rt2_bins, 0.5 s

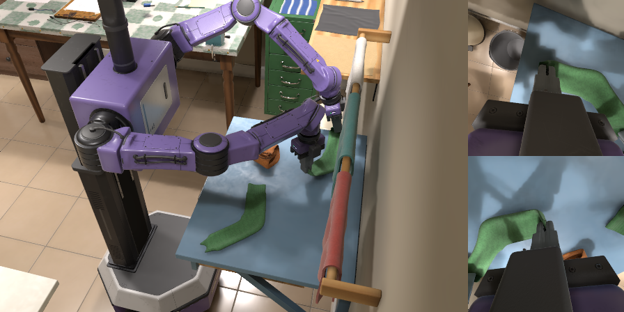R 580 53 841, 3 -2 -100, -71 -70 0, 3. L 660 269 841, 29 4 -96, 14 -99 0, 3. Base. Camera 648 -963 1865, -21 69 -70, 97 26 -3

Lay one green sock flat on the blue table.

0 108 102 154 128 128 128 251 107 103 154 128 130 128 255 128 128 128
